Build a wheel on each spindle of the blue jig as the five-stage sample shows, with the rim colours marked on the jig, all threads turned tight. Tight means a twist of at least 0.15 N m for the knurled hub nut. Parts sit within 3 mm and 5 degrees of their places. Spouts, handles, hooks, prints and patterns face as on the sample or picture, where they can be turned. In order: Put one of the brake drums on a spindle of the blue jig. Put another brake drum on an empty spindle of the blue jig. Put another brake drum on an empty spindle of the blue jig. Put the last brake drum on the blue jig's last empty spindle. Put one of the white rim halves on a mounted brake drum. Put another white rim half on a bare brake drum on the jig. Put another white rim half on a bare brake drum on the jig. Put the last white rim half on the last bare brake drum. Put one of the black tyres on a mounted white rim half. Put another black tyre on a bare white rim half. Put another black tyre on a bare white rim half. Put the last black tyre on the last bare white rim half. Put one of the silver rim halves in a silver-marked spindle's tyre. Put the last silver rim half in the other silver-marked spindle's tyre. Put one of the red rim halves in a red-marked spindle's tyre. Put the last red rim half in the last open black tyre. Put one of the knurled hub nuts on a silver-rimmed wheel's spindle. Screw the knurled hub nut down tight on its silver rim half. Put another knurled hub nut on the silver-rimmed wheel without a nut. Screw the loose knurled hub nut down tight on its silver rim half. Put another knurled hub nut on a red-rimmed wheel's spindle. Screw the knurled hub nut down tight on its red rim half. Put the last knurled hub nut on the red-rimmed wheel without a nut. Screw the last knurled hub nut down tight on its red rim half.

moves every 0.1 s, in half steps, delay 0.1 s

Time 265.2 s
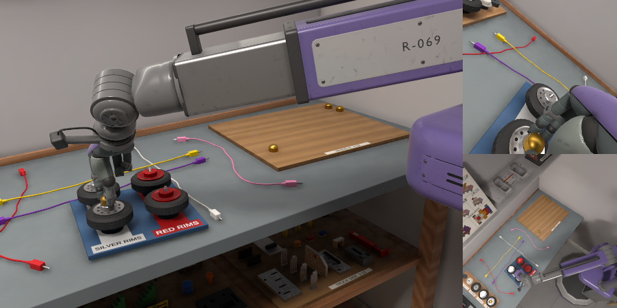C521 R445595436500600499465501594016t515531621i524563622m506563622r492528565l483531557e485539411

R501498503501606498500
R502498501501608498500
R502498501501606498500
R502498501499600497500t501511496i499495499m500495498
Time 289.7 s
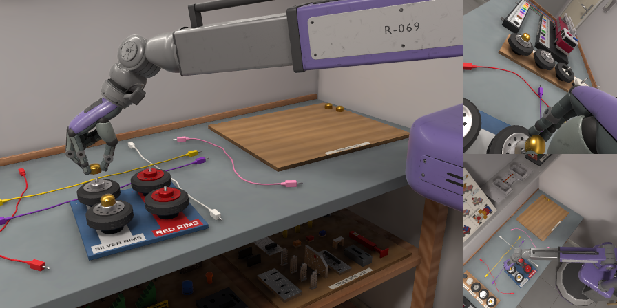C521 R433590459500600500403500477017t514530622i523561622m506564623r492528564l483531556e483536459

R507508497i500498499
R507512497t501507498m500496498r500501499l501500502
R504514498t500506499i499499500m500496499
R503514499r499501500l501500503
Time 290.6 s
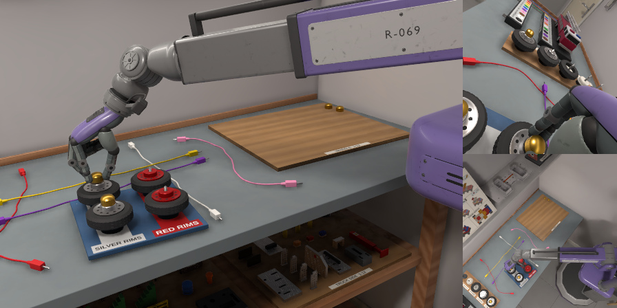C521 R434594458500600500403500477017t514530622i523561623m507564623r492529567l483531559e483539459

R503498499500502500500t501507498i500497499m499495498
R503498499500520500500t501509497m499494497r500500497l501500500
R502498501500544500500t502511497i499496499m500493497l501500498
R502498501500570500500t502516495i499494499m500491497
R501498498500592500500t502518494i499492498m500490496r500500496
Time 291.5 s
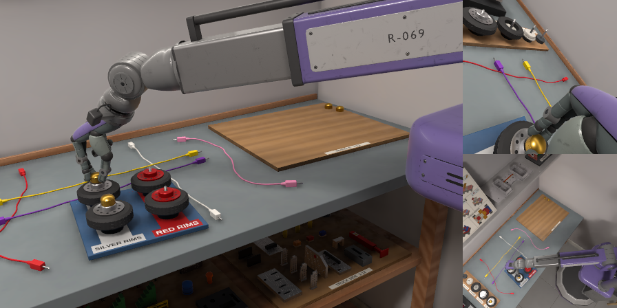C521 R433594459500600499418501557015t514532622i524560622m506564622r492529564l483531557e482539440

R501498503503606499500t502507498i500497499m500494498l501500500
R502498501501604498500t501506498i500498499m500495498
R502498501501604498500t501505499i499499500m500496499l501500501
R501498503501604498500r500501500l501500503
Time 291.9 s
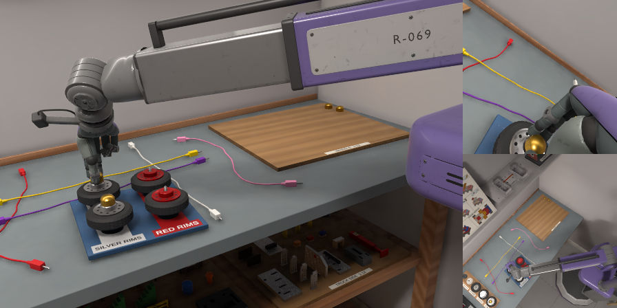C521 R433594459499600499478500598017t515531622i524561623m506564623r492529564l483531557e468539429

R501498503501604498500t501508497i499495499m500493497r500501501
R502498501499604497500t501509497m500493497r499500500l500500502
R502498501499588497500t500503499i500499500m500498499r500500499l500500499
R502498501499568497500t500499500i500501500m500501500
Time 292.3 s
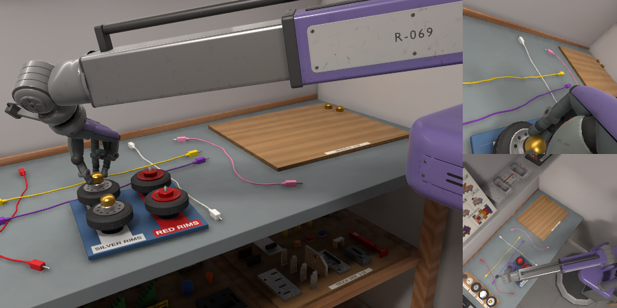C521 R433594460499600500550500587016t515531622i524561622m506564622r492529566l483531558e448540430

R503498499498540499500i500502500r500500499
R503498499498516499500t501499500i500502500m500501500
Rt500499500i500502500m500501500
Rt500497500i500504500m500503500
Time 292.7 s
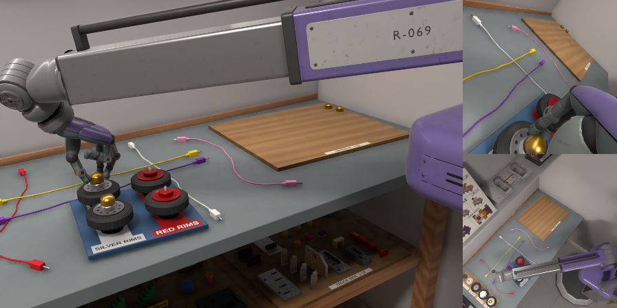C521 R433594460500600500575500566020t515529622i524563623m506566623r492529565l483531557e440540434

Rt500496500i500507500m500504500r500500503l500500502
Rl500501505
R502496501500498500500i500503500m500501500r500499506l500500505
R502496501500478500500r499499506l500501509
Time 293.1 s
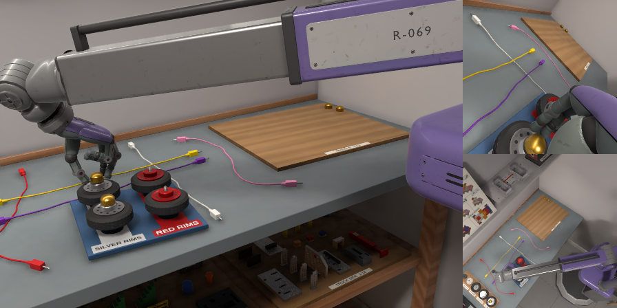C521 R433594460500600500575500566029t515526622i524569623m506570623r492529567l482531559e440540434

R503498499500454500500r499500505l500501505
R504498498499426502500
R504498498501404503500r500501502l500501502
R506498499502392501500r500501502l500501502
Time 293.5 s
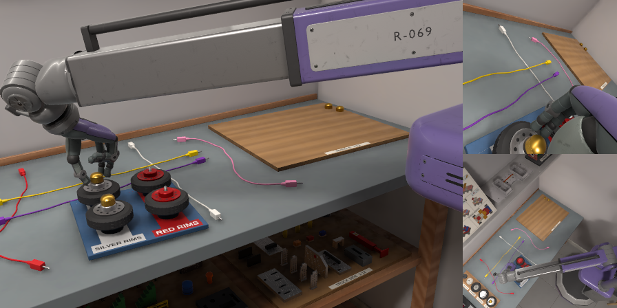C521 R433594460500600499552500585029t515525622i524570623m506570623r491529574l482532566e446540430

R503498499502390501500r500501502l500501502
R503498499501392503500r500501502l500500502
R504498498499392502500
R506498499499392502500r500501501
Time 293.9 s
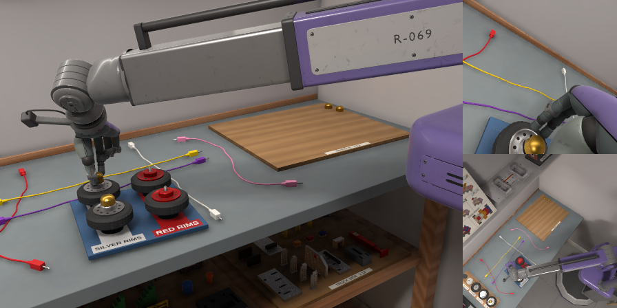C521 R433594459501600500477500597029t515525622i524570623m506570623r491530577l482532568e467540429

R504496500501390503500l500500501
R504496500500394504500l500500502
R502496501498394503500
R502496501499394502500
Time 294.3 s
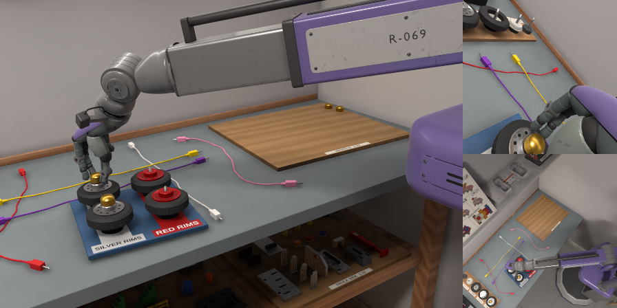C521 R434594459501600500416501554029t515525622i524570623m506570623r491531578l482532570e482539440

R501496503499394502500
R502496501496390502500
R502496501496390502500
R502496501496390502500
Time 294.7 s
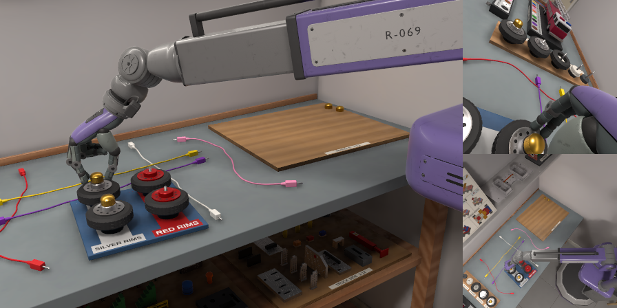C521 R434594459501600501402501481029t515525622i524570623m506570623r492531578l481532570e483539458

R500496500497390501500
R502498501498390499500
R503498499498390499500t500501500i500499500m500499500
R503496499498406499500t500505500i500496500m500496500
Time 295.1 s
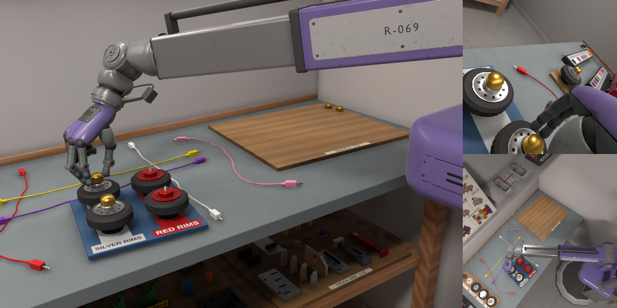C521 R434594459500600501444501417029t515525622i524570623m506570623r492531578l481532570e469540473

R503496499497426498500i500495500m500495500
R503496499497456498500t500505500i500495500m500495500
Rt500501500i500499500m499500500
R501496498500516500500t500506498i499498499m500499499r500500498l501500499
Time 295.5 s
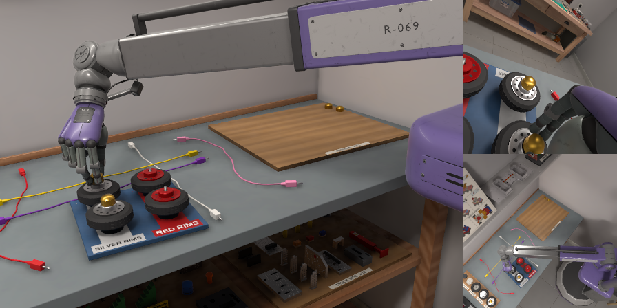C521 R434594459499600500494500400021t515529622i524565623m506565623r492531578l481532570e455540477

R501498498500544500500t501513495i499495498m500495497r500499496l502499497
R503498499500572500500t502519493i499492498m500492497r500499496l502499496
R503496499500594500500r500499496l502499496
R501496498500606500500i499492498r500499496l502499496
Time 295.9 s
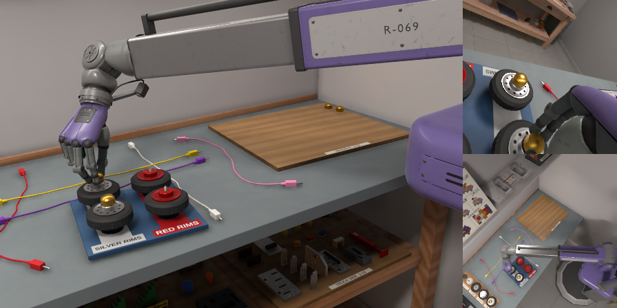C521 R434594459500600500468500405017t515531621i524563622m506563621r492530575l483531567e462540476

R501496498500610500500m500493498r500499496l501499496
R501496498499610502500r500499496l501499496
R501498498501608503500t502518493r500499496l501500497
R501498498502610501500r500499496l501500498
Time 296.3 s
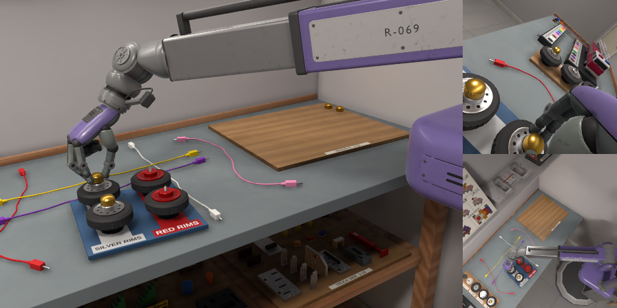C521 R434594459501600500411501454016t515531622i524562622m507562622r492529571l483530562e479540465

R501496498502610501500r500499496l500501498
R501496498502608501500
R501498498502606501500m499494497r500500496l500501499
R501498498502606501500l500501498
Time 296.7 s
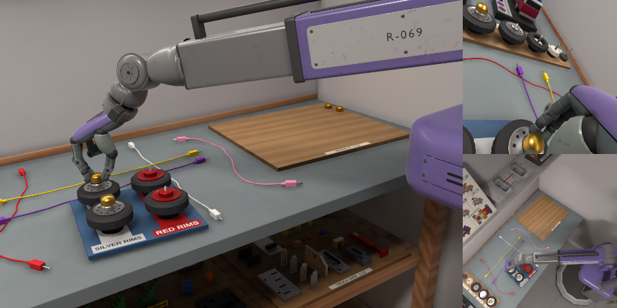C521 R434594459501600499405501530016t515531621i524563622m507562622r492528567l483530559e484539447

R500496500502608501500
R499496502503608499500t503517494m500493497r500500497
R499496502503612499500
R502496501503612499500
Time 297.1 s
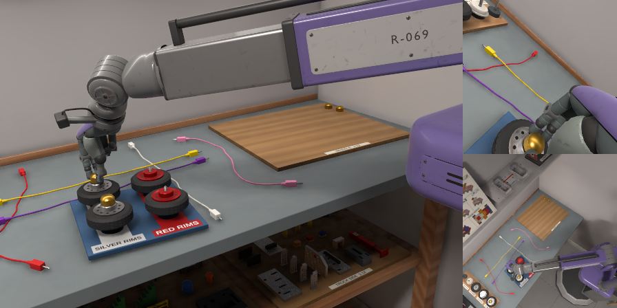C521 R434594459500600498443501582016t515532621i524563622m506563622r492528565l483531557e475539432

R502496501503612499500
R502496501501608498500
R502496501499608497500t502516494m500494498
R502496501499596497500t501507498i499497499m500497499
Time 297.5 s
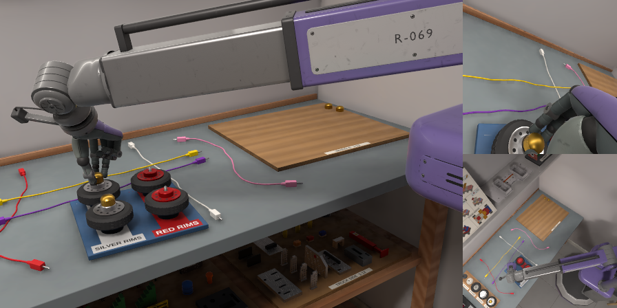C521 R434594459499600500527501596016t515531621i524563622m506563621r492528564l483531556e455540428

R502496501499576497500t500499500i500501500m500501500r500500501
R502496501501548498500r500500501
R502496501501522498500m500501500r500500499
Rt501500500i500501500m500501500r500500499
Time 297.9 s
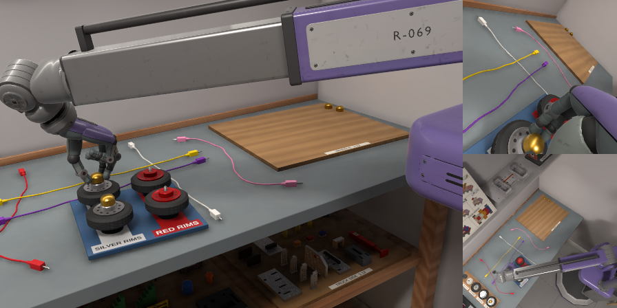C521 R434594459499600500572501570019t515529622i524564622m506564622r492528564l483531556e441540433

Rt501499500i500502500m500502500
Rt501498500i500503500m500502500
Ri500501500
R502498501500494500500
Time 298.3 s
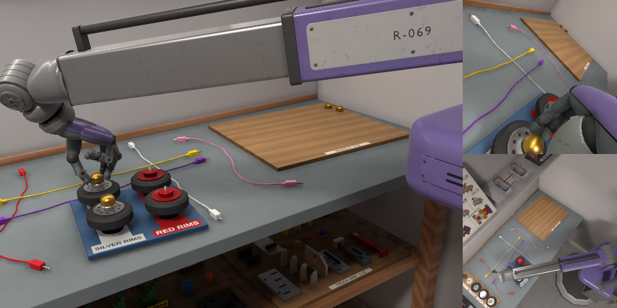C521 R434594459500600500575500566023t515528622i524566622m506566622r492528564l483531556e440540434

R502498501500472500500t500499500i500501500m500501500r500500503l500500505
R503498499500446500500t499499500m500502501r499502509l499500506
R503498499499418502500i500502501m500502501l500500506
R501498498499400502500i500502501m500502501r499501504l500501508
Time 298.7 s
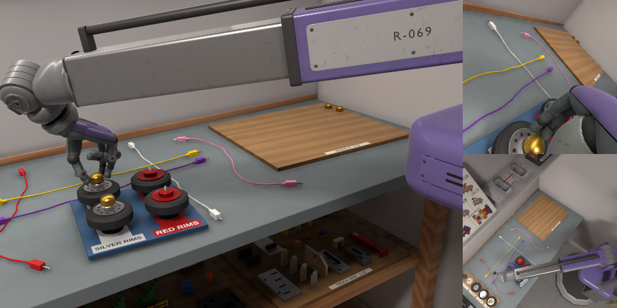C521 R434594460500600500561500580025t516527622i524567622m506567622r492529568l482531560e445540431

R503496499500390500500t500499500r500501506l500501508
R503496499502390501500m500501500r500501503l500501502
R503498499501390503500r500501503l500501502
R504500498501392503500l500501502
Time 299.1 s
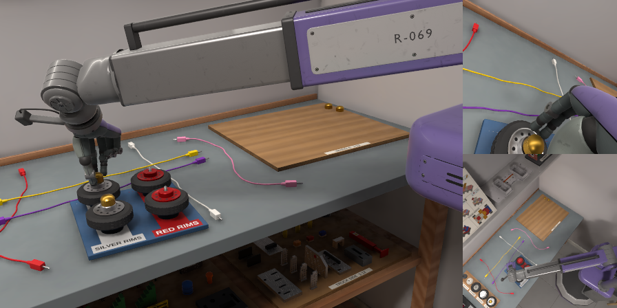C521 R434594460501600500491501600028t515526622i524569623m506569623r492531576l482532568e464539428

R503498499501392503500l500500503
R503498499499392502500
R502496501498394503500
R502496501498396503500
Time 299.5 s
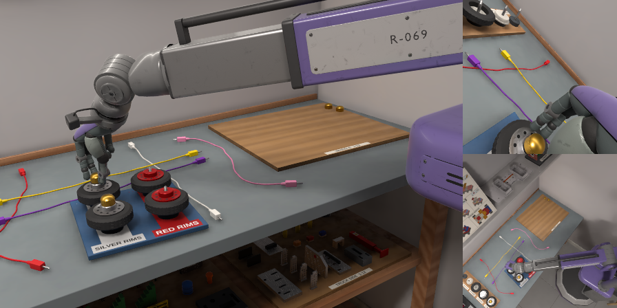C521 R434595459502600500423501564029t515526622i524569623m506569623r492531578l482532570e481539438

R502496501498394503500
R502496501498392503500
R502496501498390503500
R502496501497390501500
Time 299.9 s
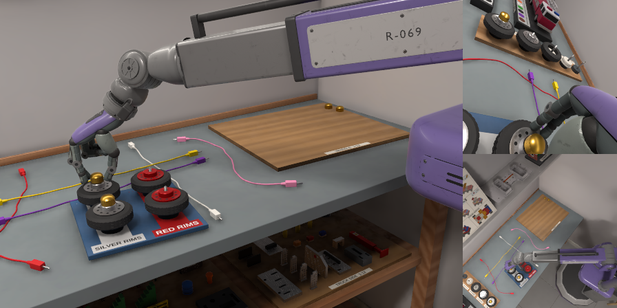C521 R434595459501600501400501494029t515526622i524569623m506569623r492531578l482532570e484539455

R502496501497392501500
R502496501497392501500
R502498501497390501500
R502498501498394499500t500502500i500495500m500498500
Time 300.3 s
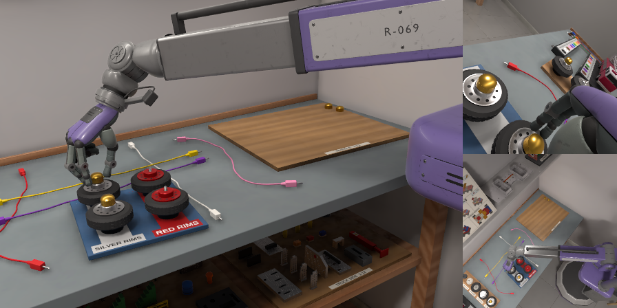C521 R434594459500600501433501426029t515526622i524569623m506569623r492531578l482532570e472540471

R503496499498412499500t500505500i500493499m500495500
R503496499498434499500
R503496499499464497500t500504500m500495500
R503496499499492497500t500503499m500499499
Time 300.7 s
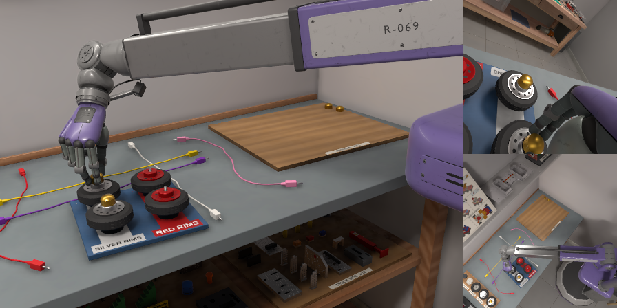C521 R434594459499600500490500400020t515529622i524563623m506565623r492531578l482532570e456540476

R501496498498524499500t500509497i499496499m500497498r500499497l501500498
R501498498498552499500t501515494i498493498m500494497r500499496l501499496
R503498499500580500500t501516495i498492499m500494498r500499496l502499496
R501496498500598500500t502515495m500494498r500499496l502499496
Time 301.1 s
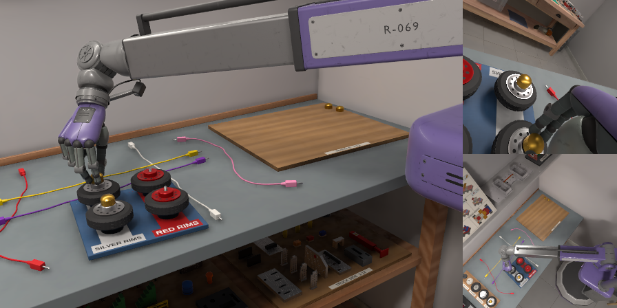C521 R434595459500600500478500403017t515531621i524563622m506563622r492531576l482532568e459540476

R501496498500606500500t502517494i499491498m499493498r500499496l501500496
R501498498502608501500r500499496l501499496
R503498499502610501500m500494498r500499496l501499496
R503498499501608503500r500499496l501500497
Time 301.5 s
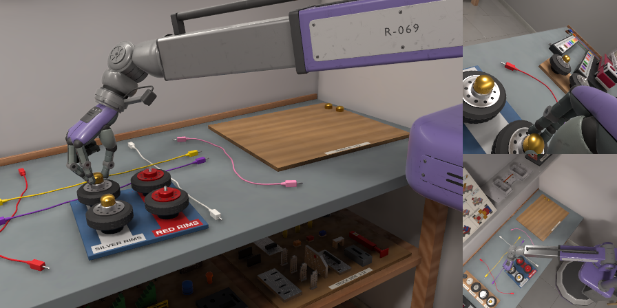C521 R434594459501600500418501443016t515531621i524562623m506562622r492529572l484531562e476540468

R503498499502608501500r500499496l500500498
R501498498502608501500r500499496l500501498
R500498500502608501500
R500498500503604502500r500500497l500501499
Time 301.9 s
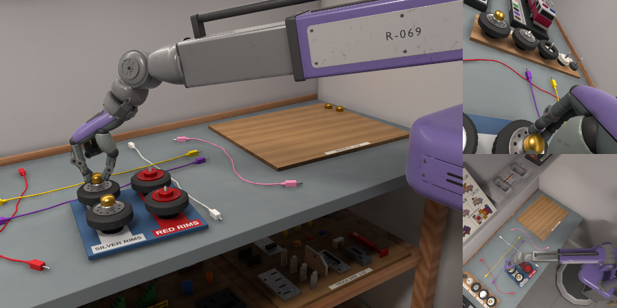C521 R434595459501600499401501517016t515531621i524562623m506562622r492528568l484530558e484539450

R502498501503606499500
R502498501503608499500
R502498501503610499500m499493497r500501498
R502498501503610499500
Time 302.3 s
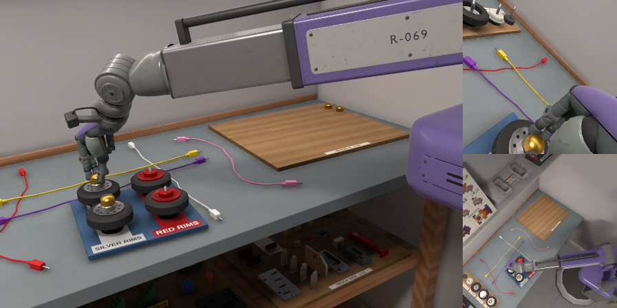C521 R434594459500600498440501580016t514531621i524562623m506563622r492528566l483531557e478539434

R502498501502612497500
R502496501502610497500
R502498501501610498500
R502498501499606497500t503513495i499494498m500495498
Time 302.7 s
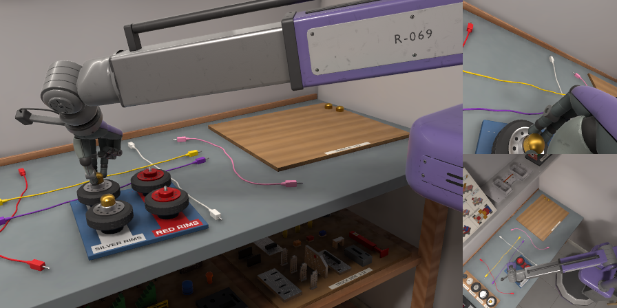C521 R434594459499600500514501599016t515531621i524562623m506562622r492529565l483531557e459540428

R502496501499590497500t501504499i500498500m500498500
R502496501499568497500t500499500i500501500m500501500r500500501
R503496499499538497500r500500501
R503498499499514497500i500501500m500501500r500500499
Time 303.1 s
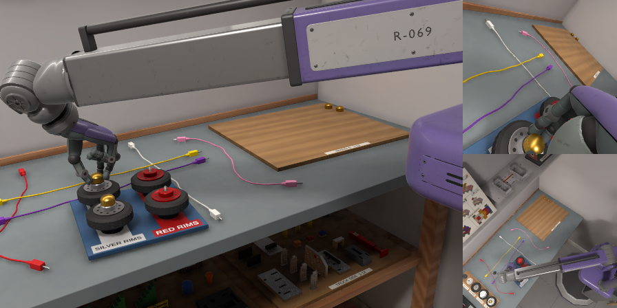C521 R434594459499600500571501571018t514529622i524563623m506563622r492529565l483531557e442540433

Rt500499500i500501500m500501500r500500499
Rt500497500i500505500m500503500
Rt500497500i500504500
Rr500500502l500500502
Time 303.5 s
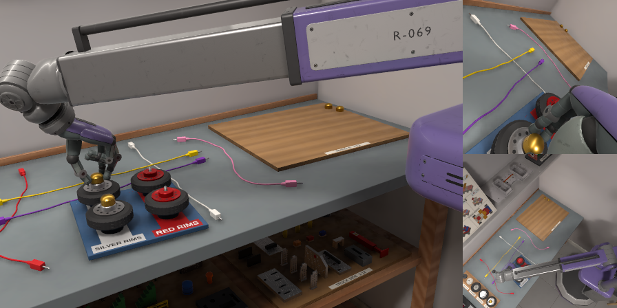C521 R434594459500600500575500566022t514528622i524565623m506565622r492529565l483531557e440540434

R502496501500496500500i500502500m500502500r500500505l499501505
R502496501500476500500t501500500m500502500r499502509l499500506
R503498499500452500500m501502501l500500509
R503498499499424502500r499502506l500501508
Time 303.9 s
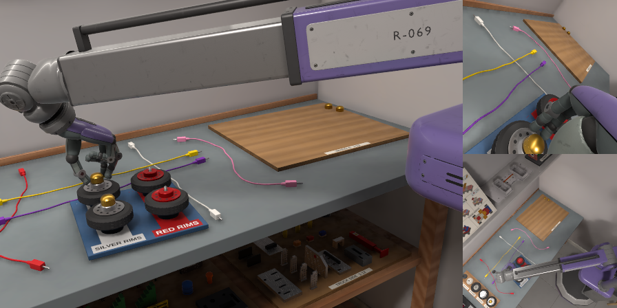C521 R434594460500600500571500571027t514526622i524569623m506568622r492529571l482532561e441540433

R503498499499402502500r500501504l500501506
R503496499502392501500l500501502
R503498499502392501500r500500501l500500502
R503498499501392503500
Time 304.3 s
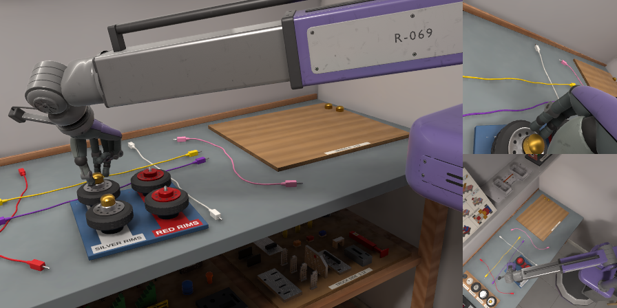C521 R434594460501600499514500599028t515526622i524569623m507569623r492531578l482532569e458540428

R503498499499390502500
R503498499499390502500
R503498499501390503500
R503496499500394504500
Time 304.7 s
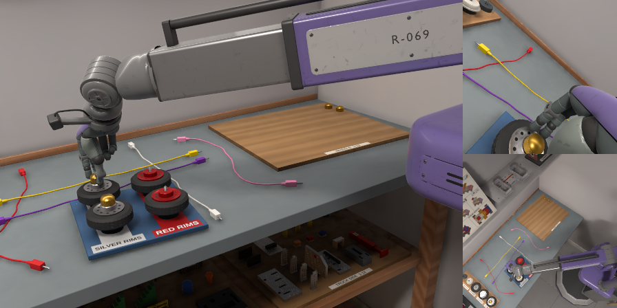C521 R434595459502600500440501580028t515526622i524569623m507569623r491531578l482532570e477539434

R502496501498396503500
R501496503498396503500
R501496503498394503500
R502496501499392502500
